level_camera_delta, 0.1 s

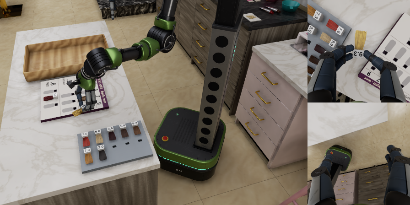R -277 747 1748, -2 100 0, -10 0 99, 126, tips 0 -75 146, 12 74 147, -12 74 147. L -290 745 816, -19 95 -25, -71 4 70, 21, tips 0 19 145, 12 -19 147, -12 -20 146. Base. Camera 845, 0 67 75, 100 0 0

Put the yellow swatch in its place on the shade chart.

R500500500 L475502527499523499485t500492497i500508498m500506499 B500500500
